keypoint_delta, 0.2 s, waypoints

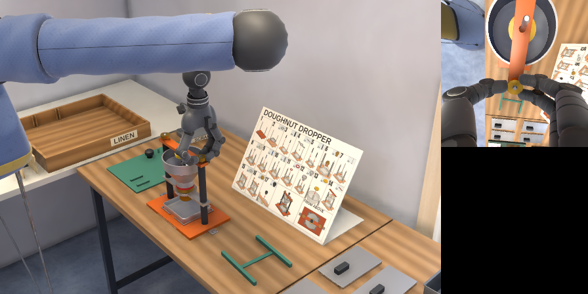R -85 797 1386, -1 100 0, 74 0 67, 17, tips 0 -22 158, 15 16 160, -15 17 160. Base. Camera 1036, -2 48 88, 100 3 0

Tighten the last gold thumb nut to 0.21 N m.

R501499500510501507489501491t500500500 B500500500
